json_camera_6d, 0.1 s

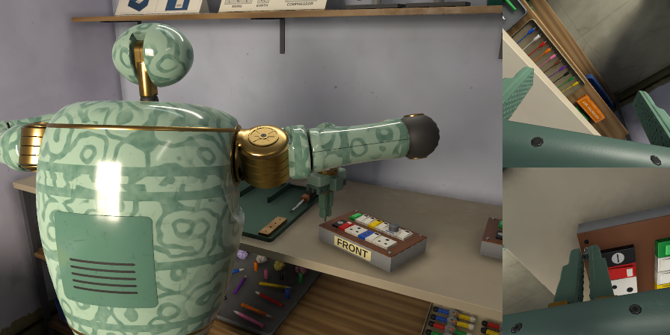R 206 125 1237, 2 95 31, 77 -22 61, 8. L -489 51 1372, 2 95 31, -98 8 -18, 110. Base. Camera 595, -2 -95 -31
{"right": {"position": [0.206, 0.125, 1.237], "rotation": [-0.644, -0.228, 0.731, 0.765, -0.217, 0.606], "gripper": 0.008}, "left": {"position": [-0.489, 0.051, 1.372], "rotation": [0.194, 0.299, -0.934, -0.981, 0.077, -0.179], "gripper": 0.110}, "base": [0.000, 0.000, 0.000]}

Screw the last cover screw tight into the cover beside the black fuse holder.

{"right": {"position": [0.205, 0.125, 1.238], "rotation": [-0.643, -0.228, 0.731, 0.766, -0.216, 0.606], "gripper": 0.001}, "left": {"position": [-0.489, 0.051, 1.372], "rotation": [0.194, 0.299, -0.934, -0.981, 0.077, -0.179], "gripper": 0.110}, "base": [0.000, 0.000, 0.000]}
